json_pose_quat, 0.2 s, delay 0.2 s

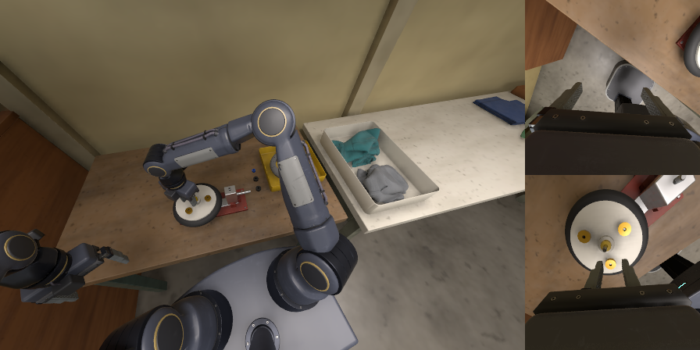R 426 106 934, 0 0 -100, -72 -69 0, 34. L 252 339 991, 0 0 -100, 36 -93 0, 110. Base. Camera 40 -26 1508, 55 -23 -80, -38 -92 0
{"right": {"position": [0.426, 0.106, 0.934], "rotation": [0.002, -0.919, 0.394, -0.001], "gripper": 0.034}, "left": {"position": [0.252, 0.339, 0.991], "rotation": [0.001, 0.984, 0.181, 0.002], "gripper": 0.110}, "base": [0.000, 0.000, 0.000]}

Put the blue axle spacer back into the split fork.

{"right": {"position": [0.471, 0.006, 0.941], "rotation": [0.001, -0.919, 0.394, 0.000]}, "left": {"position": [0.252, 0.338, 0.991]}}
